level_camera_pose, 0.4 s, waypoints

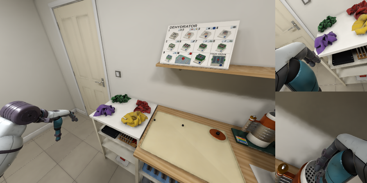R 905 394 443, 4 100 9, 55 -10 83, 2, tips 22 44 153, 34 65 155, 8 69 155. L -443 473 405, 0 100 0, -7 0 -100, 119, tips 21 14 152, 30 -130 154, 6 -130 154. Base. Camera 684, 0 47 88, 100 0 0
R726599361504600509555490583002t500500500i500500500m500500500 L389618351500600500493500400119t500500500i500500500m500500500 B500500500

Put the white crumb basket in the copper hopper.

R726606361504600509555490583000t500505499i499498499m501497499
